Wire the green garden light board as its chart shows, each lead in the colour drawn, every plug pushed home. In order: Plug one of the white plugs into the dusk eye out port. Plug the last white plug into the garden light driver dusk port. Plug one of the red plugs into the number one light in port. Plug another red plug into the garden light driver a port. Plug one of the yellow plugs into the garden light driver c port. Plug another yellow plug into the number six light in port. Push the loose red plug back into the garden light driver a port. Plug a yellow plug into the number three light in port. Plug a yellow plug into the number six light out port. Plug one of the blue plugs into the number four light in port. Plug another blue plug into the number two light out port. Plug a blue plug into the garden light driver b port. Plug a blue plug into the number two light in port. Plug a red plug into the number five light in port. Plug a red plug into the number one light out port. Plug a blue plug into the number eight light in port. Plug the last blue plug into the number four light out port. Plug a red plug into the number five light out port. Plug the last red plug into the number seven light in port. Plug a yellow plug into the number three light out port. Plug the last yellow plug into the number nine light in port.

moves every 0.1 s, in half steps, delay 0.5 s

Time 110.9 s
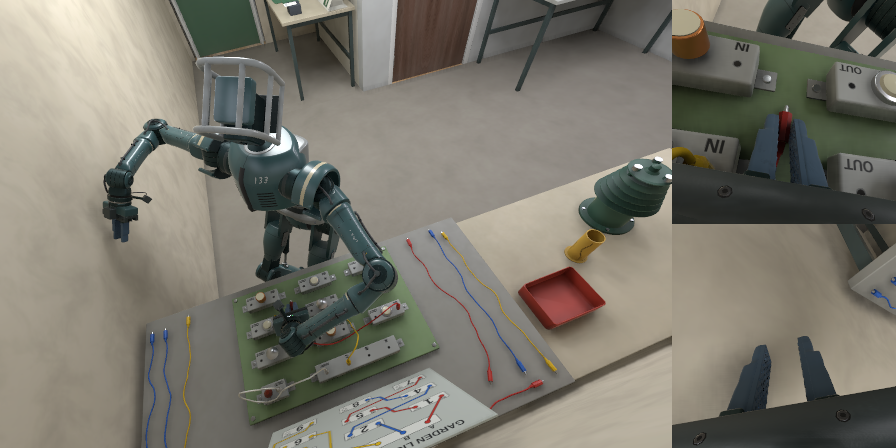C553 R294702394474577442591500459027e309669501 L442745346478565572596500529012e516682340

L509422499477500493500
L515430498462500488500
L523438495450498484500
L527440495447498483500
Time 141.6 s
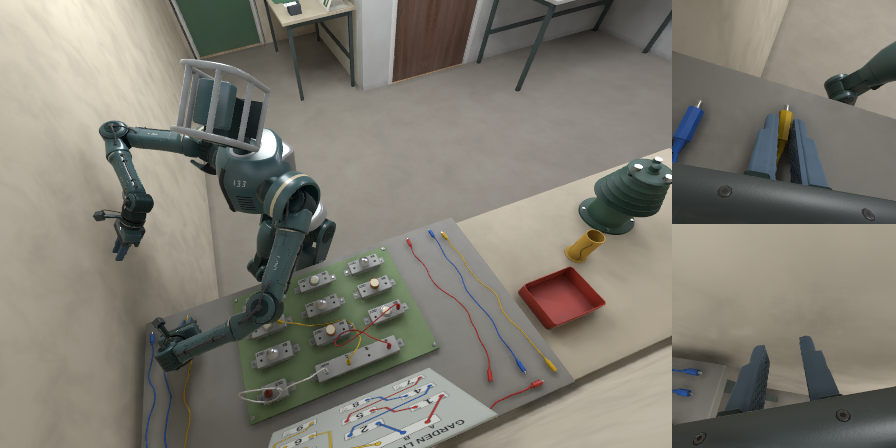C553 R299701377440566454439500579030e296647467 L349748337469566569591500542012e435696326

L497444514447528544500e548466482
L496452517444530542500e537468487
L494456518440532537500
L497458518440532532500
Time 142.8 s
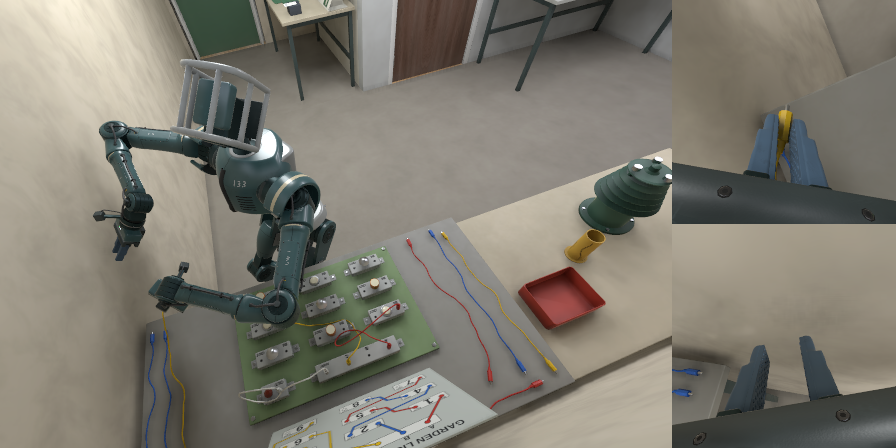C553 R299701377440566454439500579030e297648467 L348718343446582518574557463012e452679319

L500450531443526495500
L499460524459518495500
L498480513479508496500
hold
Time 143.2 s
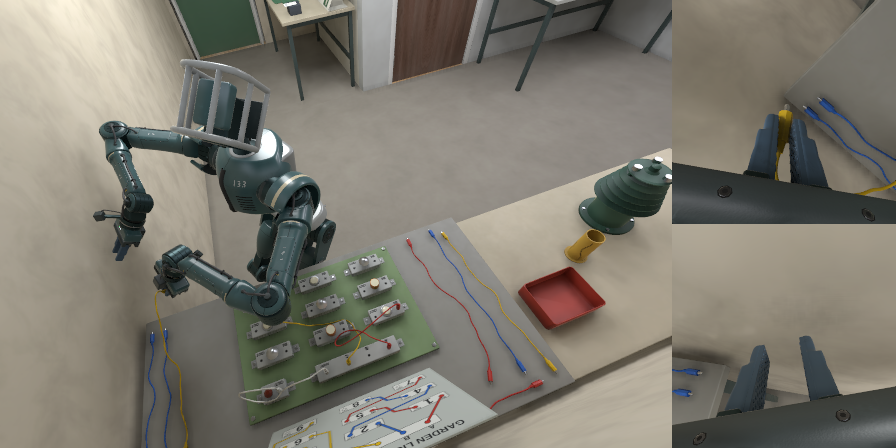C553 R299701377440566454439500579030e297648467 L347710347442581495558537427012e448670318

hold
L500500500
hold
hold
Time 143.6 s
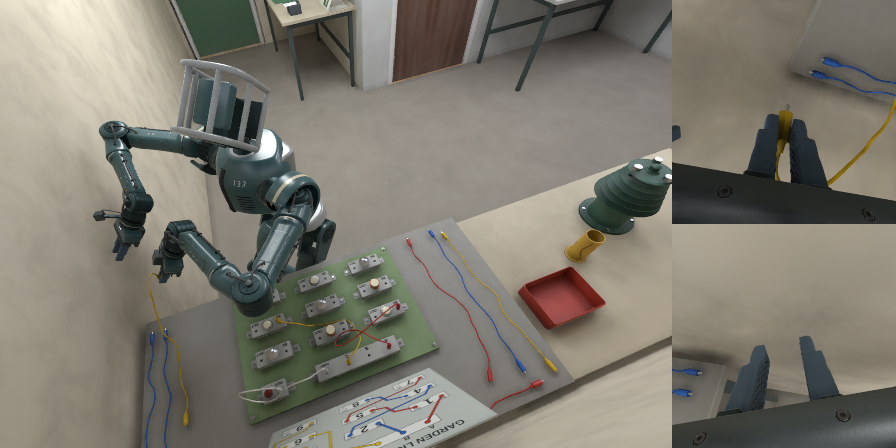C553 R299701377440566454439500579030e297648467 L347700354440576473542501409012e439660321

B500500503
B499501510
B499501520
B498502531
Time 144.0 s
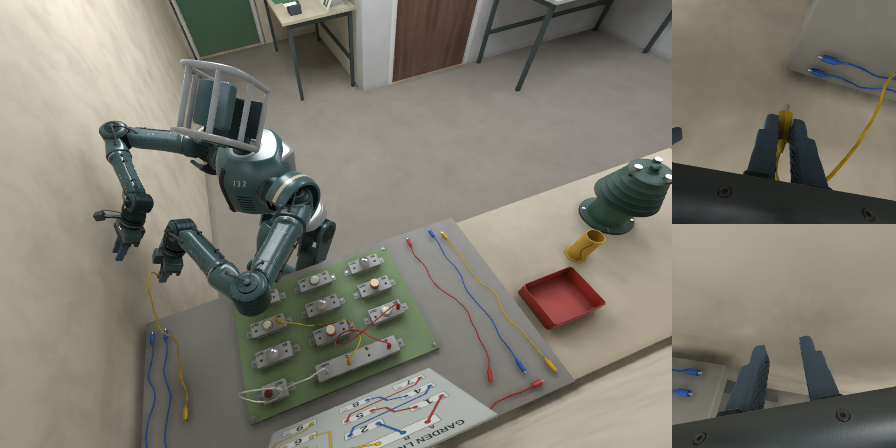C553 R299701377440566454439500579030e297648467 L347700354441576472542500409012e438659321

B497502541
B496503551
B496504559
B496504567
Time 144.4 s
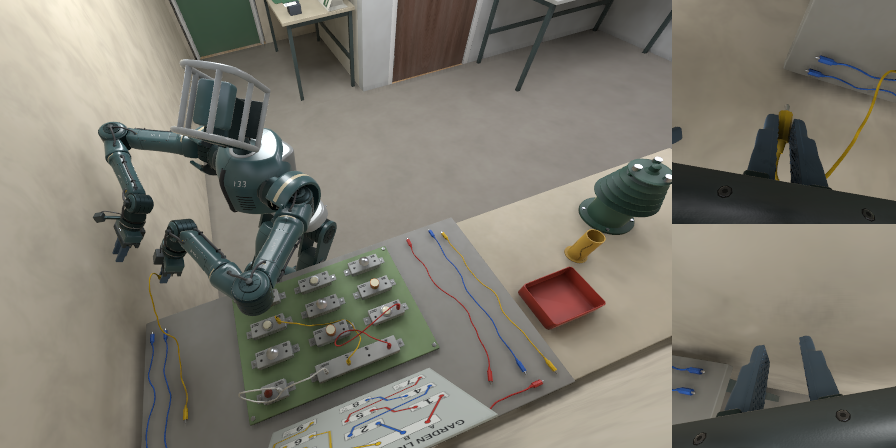C553 R300701375441566452437500578030e296648466 L349700352441576471544500410012e440659321

B496504573
B495504578
B495505581
B495505583
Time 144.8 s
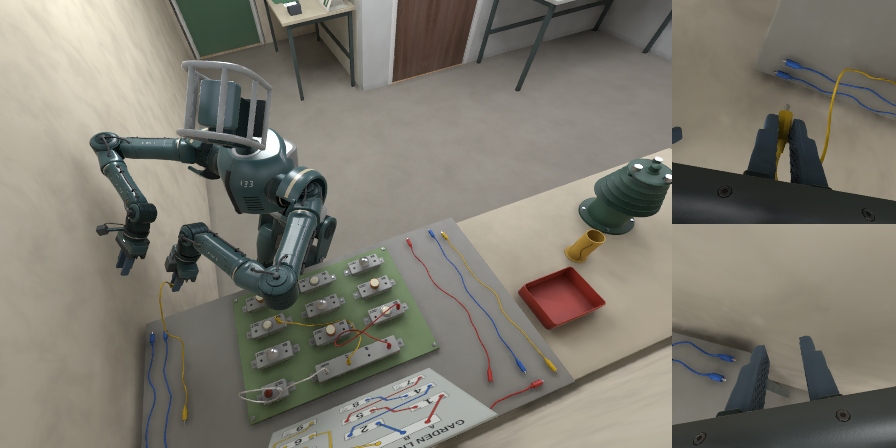C553 R311701360448566445428500569030e296648452 L362700344445576464555500416012e454659324

B495504582
B494504581
B495504579
B495505575
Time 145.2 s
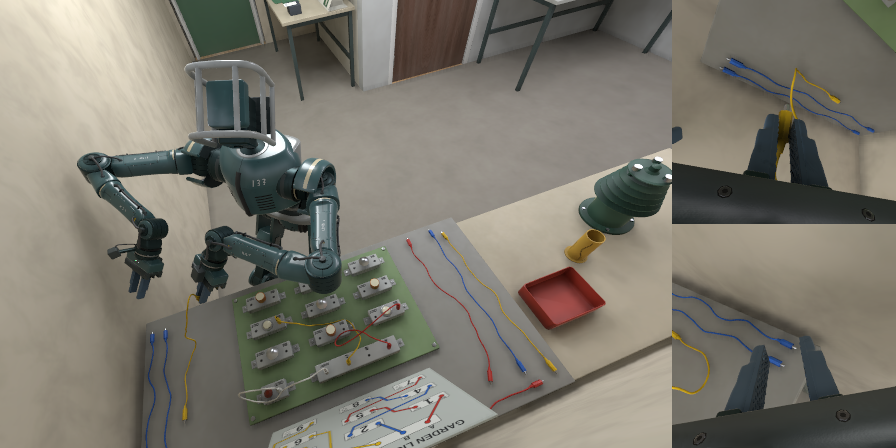C553 R334701338461566436415500552030e299648426 L387700334454576453571500430012e481659333

B496504570
B496504562
B497503554
B497503545
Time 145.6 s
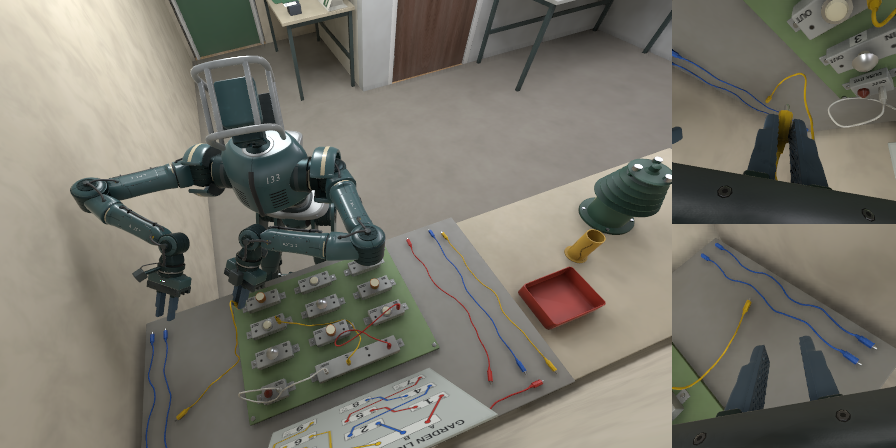C553 R364701321477566428405500531030e310648397 L417700329467576444586500449012e508659351

B498502536
B498501525
B499501514
hold
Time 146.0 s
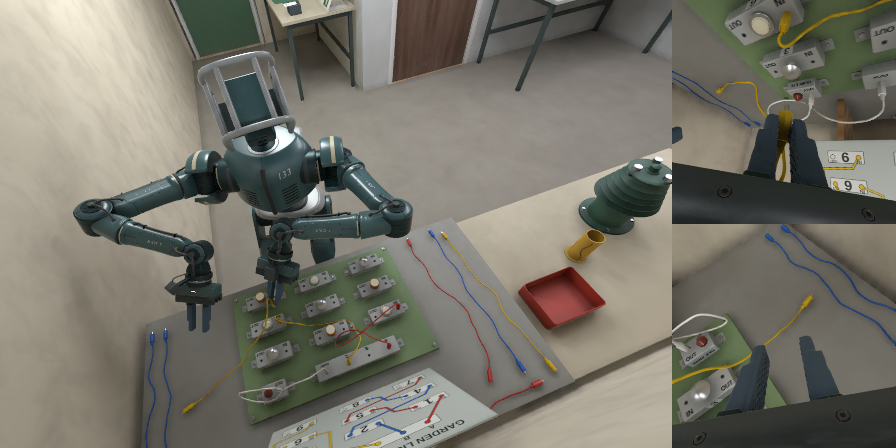C553 R391701312491566425401500511030e324648375 L442700331478576438594500467012e527659371

hold
hold
hold
hold
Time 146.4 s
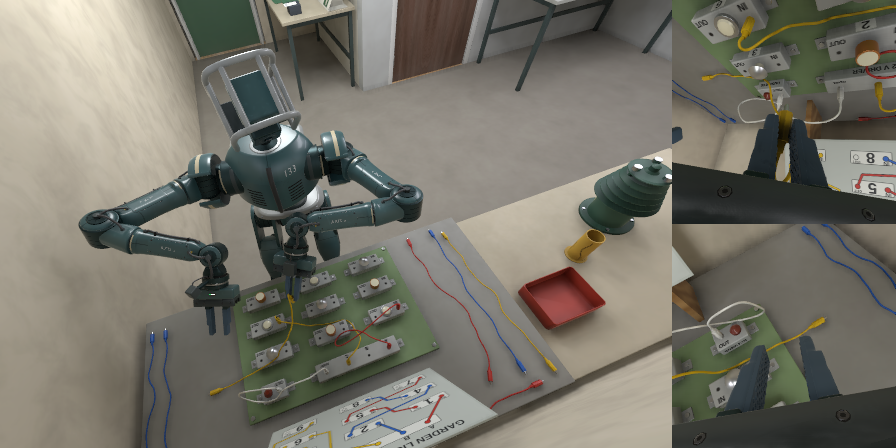C553 R405701310499566425400500502030e333648365 L453700333484576436597500476012e536659383

R487512468504514500500
R473526437506530499500
R464534419508546498500
R462538415508558498500
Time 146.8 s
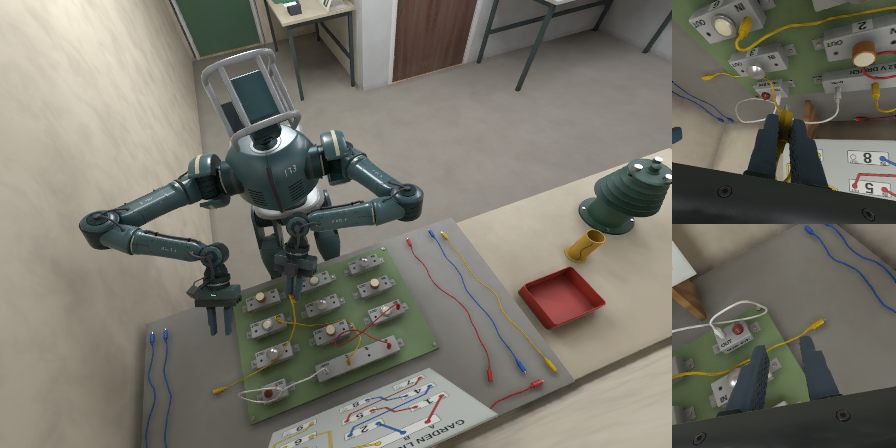C553 R405701310499566425400500502030e334648365 L454700333485576436597500476012e536659384

R461542418506566499500
R463552424503570501500
R467566438500570504500e594542458
R472580454497568507500e603556462
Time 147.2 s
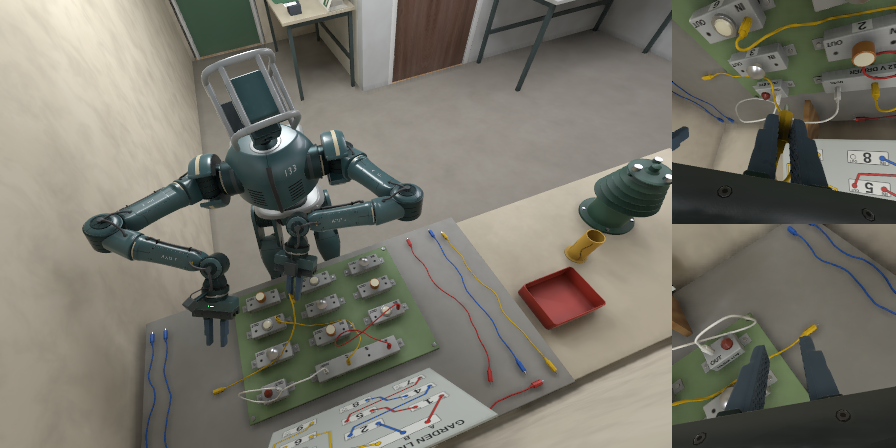C553 R402705302489568427401501516030e336649362 L454700333485576436597500476012e536659384

R481590477493560507500e594566473
R490596495493548507500e581572483
R496590500494530506500
R498576501497514502500
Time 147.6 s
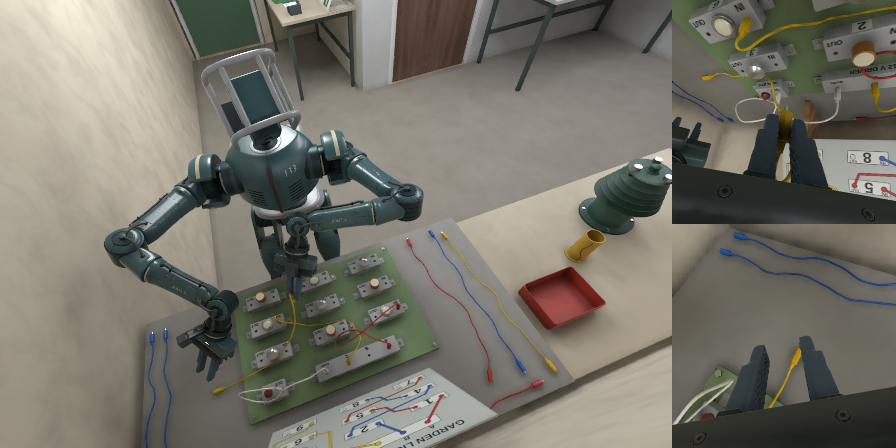C553 R394714285458571443419500559030e351654354 L454700333485576436597500476012e536659384

R498546501
hold
hold
hold
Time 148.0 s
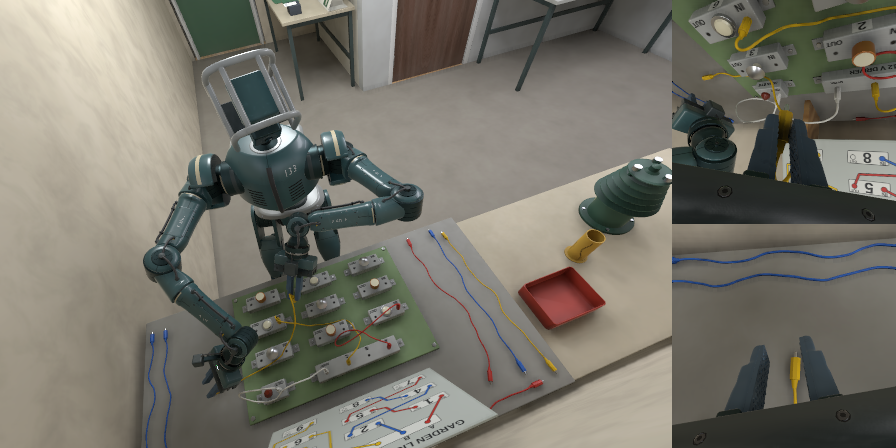C553 R390733281436566462448499586030e370667348 L454700333485576436597500476012e536659384

R501512502500498500500
R501526502
R501534502500498500500
R502530499
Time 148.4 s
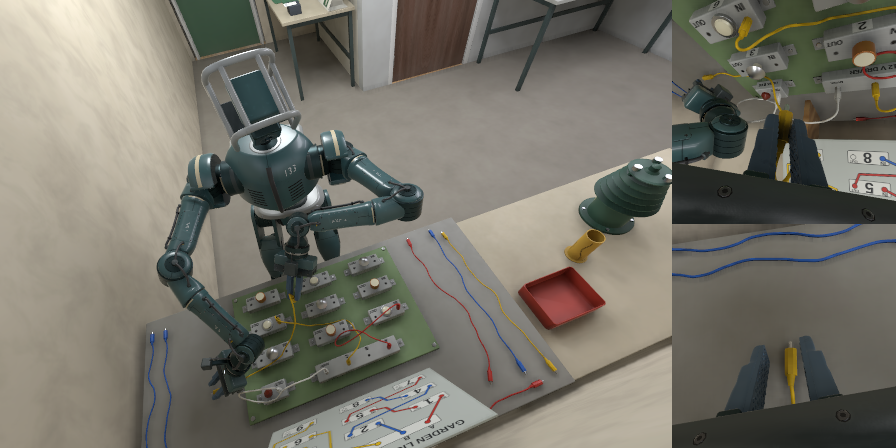C553 R390741281434566463451500587030e375674347 L454700333485576436597500476012e536659384

R500526500
R500520500
hold
hold
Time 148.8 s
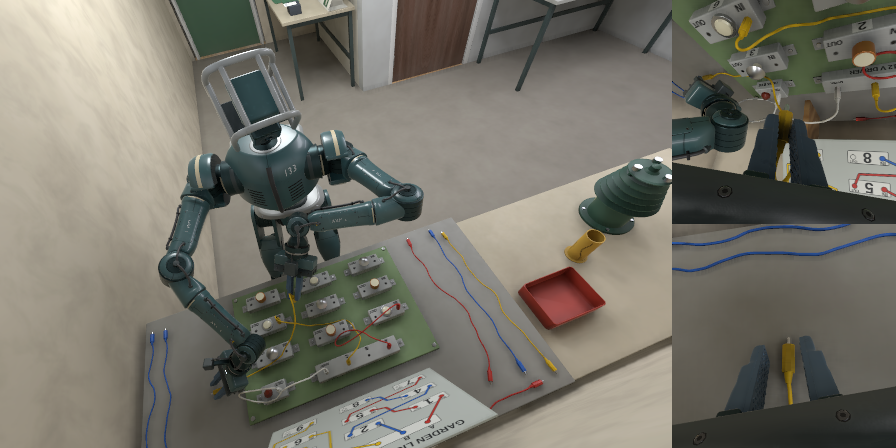C553 R390744281435566463451500587030e375675347 L454700333485576436597500476012e536659384

hold
R500508500
R500504500502500499470
hold
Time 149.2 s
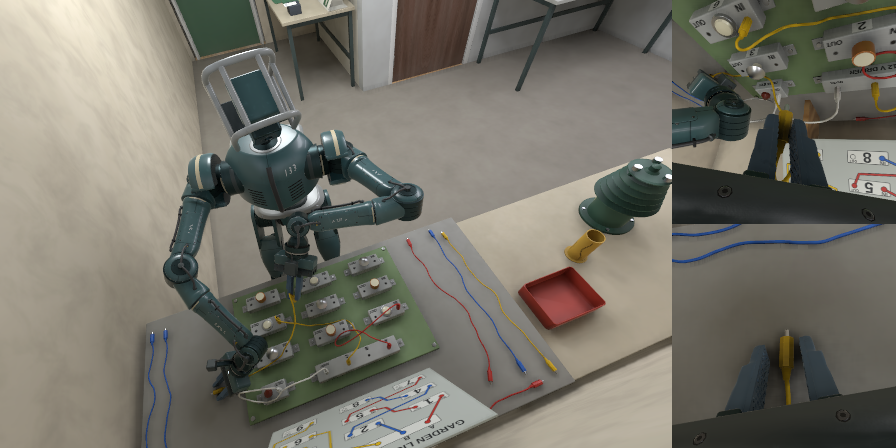C553 R390748281434565462450501587030e377679348 L454700333485576436597500476012e536659384

hold
hold
hold
hold
R498498501
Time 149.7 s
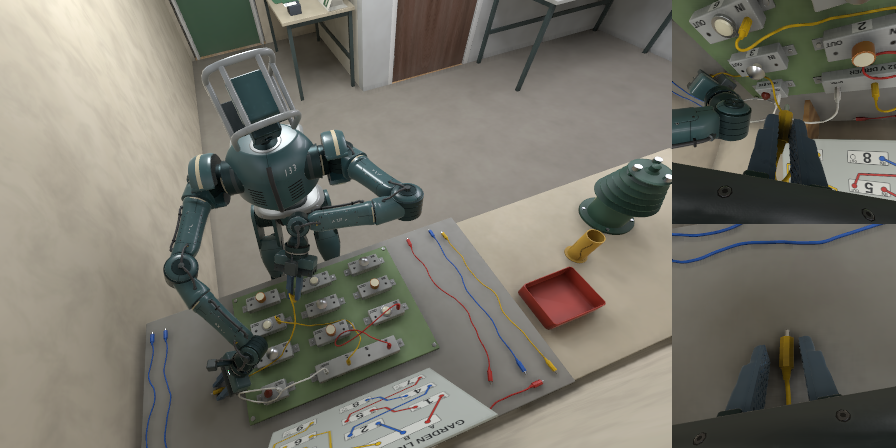C553 R390748281434565462450501587025e377679348 L454700333485576436597500476012e536659384

R498466501
R498426501499500498500 L497500495
R500394500491506489500e461430498 L487500468500508500500
R502384499482512478500e457422503 L473502437502516499500
R505382497474518469500e445432510 L464508412502526499500
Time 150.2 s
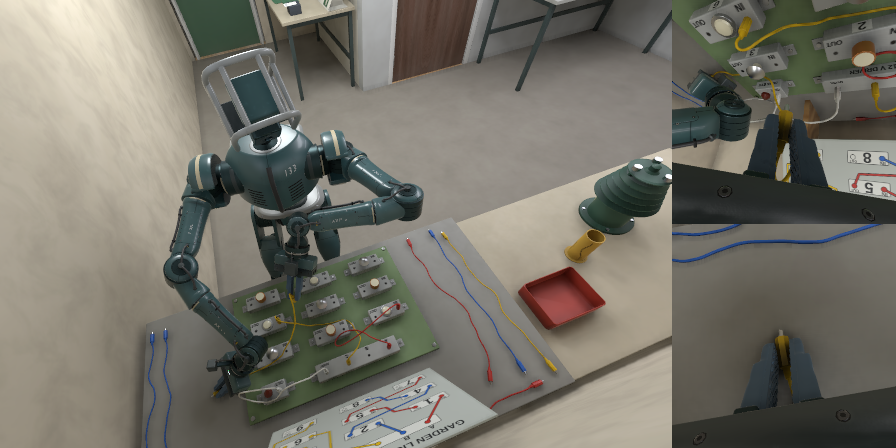C553 R390748281435565462450501587012e377679348 L454700333485576436597500476012e536659384

R504386500470522462500e443444514 L459518403500534500500
R506386501468526456500e445444517 L461546414498540501500
R510396508468528452500 L468580437498540501500
R518404522469532449500 L481596465498536501500
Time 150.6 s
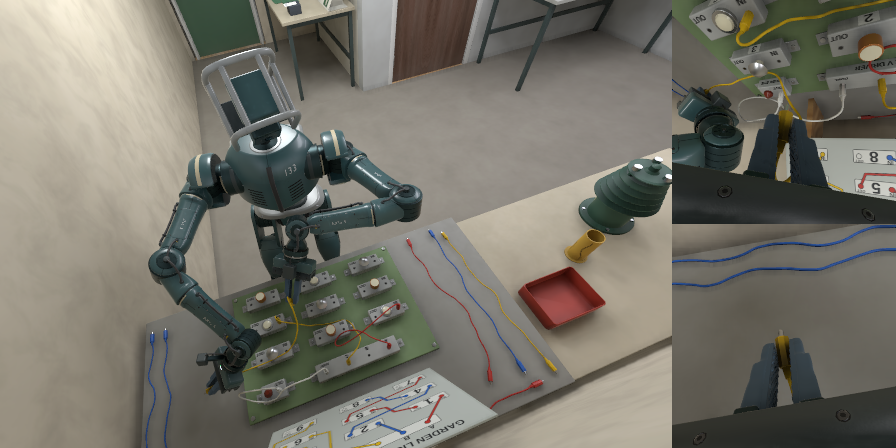C553 R390732281437567461452507588012e372670347 L452700329482576437596500473012e535659383

R526418543472534447500 L491600489497530502500
R534440563474534446500 L498592501498518501500
R540462576477534444500 L501576502499508503500
R541482585481536443500 L498544501
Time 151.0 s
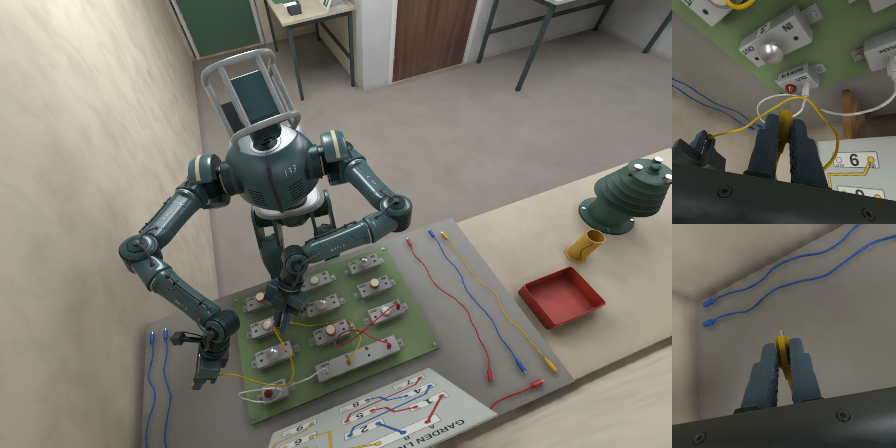C553 R391708281451574454473537589012e360657350 L444707311468576444587500450012e529664378

R543496589485536441500e461510517 L500516500500502500500
R547508591488536442500e465516515 L500500500
R547520591489536441500e468522513
R543542584495536442500
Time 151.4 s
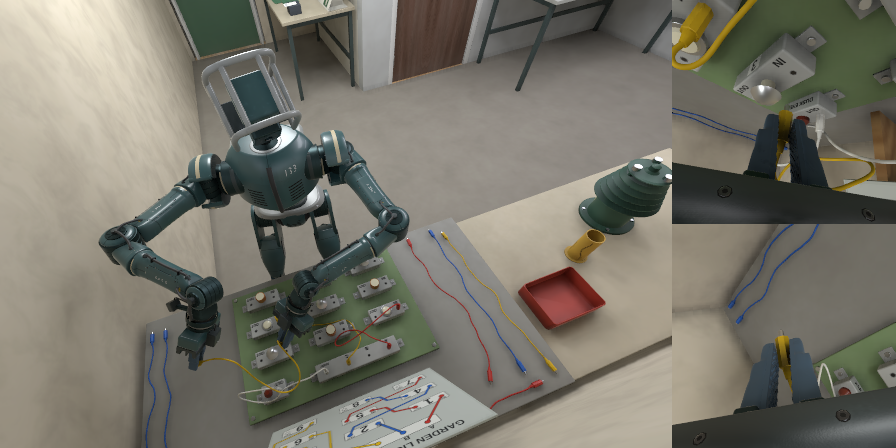C553 R398693291469579448513558580012e349652355 L442726308458576450577500436012e528676378

R538564573498534443500
R529590550500532443500
R520604528502530447500
R513608513506526452500
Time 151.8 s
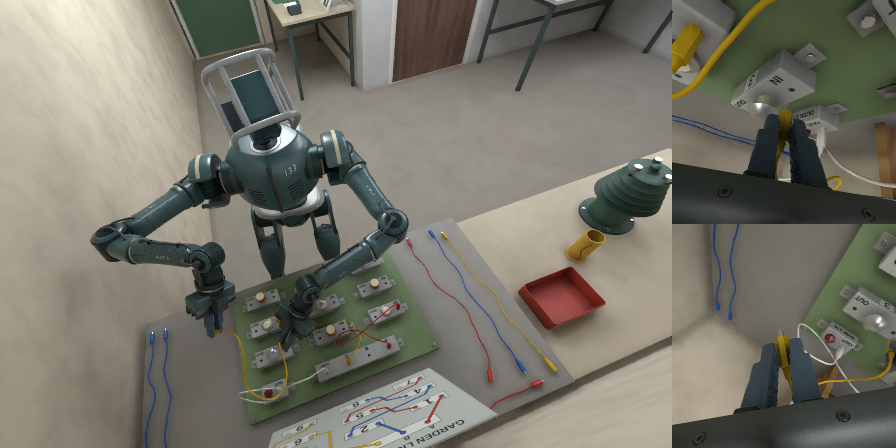C553 R407692310489582443556552564012e340654358 L442730308457575450576500435012e528679378

R509602506505522462500e475560520
R504590502503514475500e484546517
R500574500502506487500e493538511
R500544500501502494500e499522506
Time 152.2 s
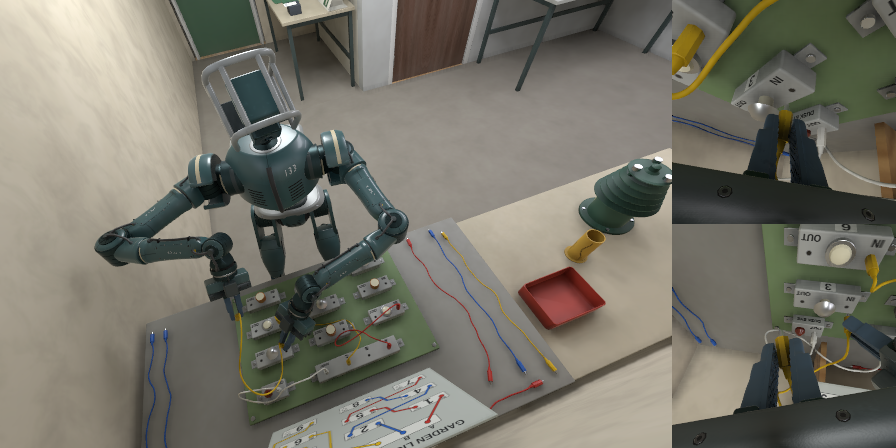C553 R414706323509581442586524546012e335663360 L442730308457575450576500435012e528679378

R500516500
hold
R500500500
hold
